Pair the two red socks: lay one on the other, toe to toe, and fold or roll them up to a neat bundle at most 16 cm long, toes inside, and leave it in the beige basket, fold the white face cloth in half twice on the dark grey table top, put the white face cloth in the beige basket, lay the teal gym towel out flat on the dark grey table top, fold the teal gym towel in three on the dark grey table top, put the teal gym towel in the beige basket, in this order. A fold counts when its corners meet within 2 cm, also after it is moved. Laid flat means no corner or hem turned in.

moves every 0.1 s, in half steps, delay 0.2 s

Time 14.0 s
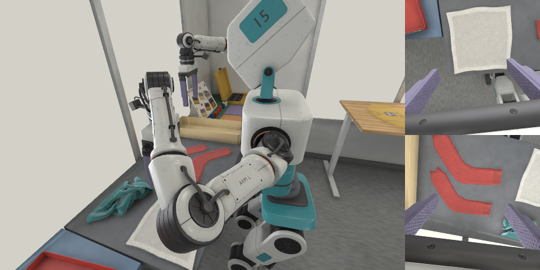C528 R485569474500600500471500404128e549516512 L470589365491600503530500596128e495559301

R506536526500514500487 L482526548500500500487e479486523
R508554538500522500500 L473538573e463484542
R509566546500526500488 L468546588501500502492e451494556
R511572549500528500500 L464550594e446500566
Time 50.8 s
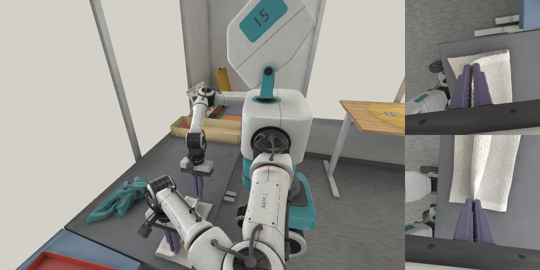C528 R491653400500600490407504536003e504565477 L472653343502600499406502535005e517575285

R526534496499498496500 L528536495500500496500
R520536496499498496500 L523538498
R514536497500500496500 L516538498
R510530498501500497538 L509532496499500498536
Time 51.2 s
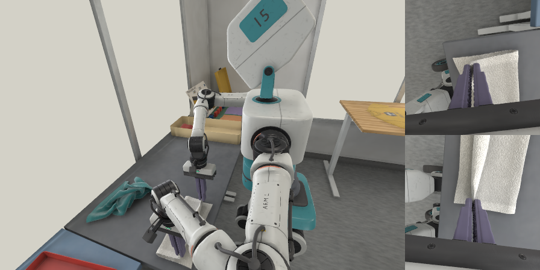C528 R495658399503599490407506535003e504568477 L477658342504600500406504535005e519575284

R514518497 L513518495
R517506495500500500540 L517506493500500500540
R520502492500500500540 L520500492500500500540
R520500492500500500540 L520500492500500500540
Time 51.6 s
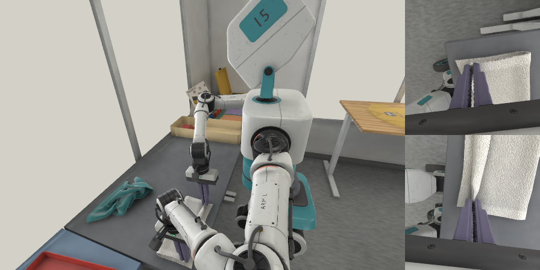C528 R498664398505599490407508535003e504572475 L480664342505600500407505535005e519575284

R519498493500500500527e497490493 L519500493500500500534e525502492
R519496493 L520498492e525504492
R524494491 L524494491
R528488489 L528490489
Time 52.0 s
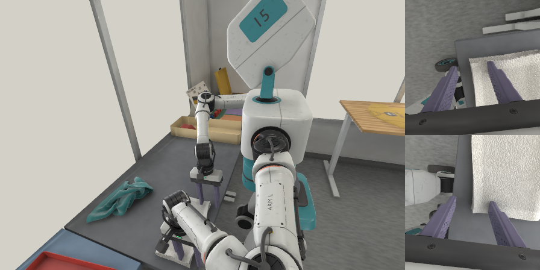C528 R502664397504599490407507535062e504571474 L484664340505600500407505535062e524575283

R526476490499500496500 L527476492502500495500
R522464491498500494500 L523464493503500490500
R517460493498500494500 L517460493503500490500
R510460498499500496500 L509460496503502490500
